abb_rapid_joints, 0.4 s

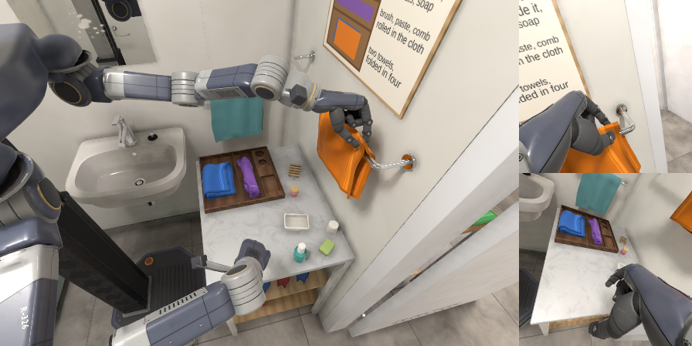R joints 73 69 -96 87 105 -64 -51, 443 -260 182, -15 9 -99, 50 87 0, 47, tips 15 4 125, 15 89 125, 7 43 74, -10 40 66, -22 39 59. L joints -16 88 -51 37 26 -48 56, 739 -174 499, 40 -44 -80, -89 0 -45, 0, tips 16 -34 124, 16 -54 125, 7 -45 65, -10 -42 57, -21 -41 52. Torso joints 699. Base. Camera 429 -530 850, 15 66 -74, 97 -23 -1
T_ROB_R: MoveAbsJ [72.6,69.5,-96.5,86.7,104.6,-63.7,-50.8], vmax, fine, tool0;
T_ROB_R: g_MoveTo 46.5;
T_ROB_R: Set_thumb [14.9,4.5,124.7];
T_ROB_R: Set_index [14.9,88.8,125.4];
T_ROB_R: Set_middle [6.6,43.1,73.8];
T_ROB_R: Set_ring [-10.0,40.3,66.2];
T_ROB_R: Set_little [-21.6,38.6,59.4];
T_ROB_L: MoveAbsJ [-15.7,87.9,-51.4,37.3,26.0,-48.1,55.7], vmax, fine, tool0;
T_ROB_L: g_MoveTo 0.3;
T_ROB_L: Set_thumb [15.7,-34.3,123.7];
T_ROB_L: Set_index [16.3,-54.5,125.0];
T_ROB_L: Set_middle [6.8,-44.7,64.7];
T_ROB_L: Set_ring [-10.0,-42.1,57.4];
T_ROB_L: Set_little [-21.4,-40.8,52.1];
Set_torso [698.9];
Set_base [0.0,0.0,0.0];

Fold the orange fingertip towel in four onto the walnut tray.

T_ROB_R: MoveAbsJ [72.6,69.5,-96.5,86.8,104.6,-63.7,-50.8], vmax, fine, tool0;
T_ROB_R: g_MoveTo 46.4;
T_ROB_R: Set_thumb [14.8,4.6,124.7];
T_ROB_R: Set_index [14.9,89.0,125.4];
T_ROB_R: Set_middle [6.5,43.1,73.6];
T_ROB_R: Set_ring [-10.0,40.4,65.7];
T_ROB_R: Set_little [-21.1,38.7,58.7];
T_ROB_L: MoveAbsJ [-14.2,90.0,-50.6,39.6,26.8,-52.1,53.8], vmax, fine, tool0;
T_ROB_L: g_MoveTo 0.0;
T_ROB_L: Set_thumb [16.7,-43.8,121.2];
T_ROB_L: Set_index [18.3,-44.4,122.0];
T_ROB_L: Set_middle [6.8,-44.7,63.7];
T_ROB_L: Set_ring [-10.0,-43.1,56.4];
T_ROB_L: Set_little [-21.3,-41.3,51.6];
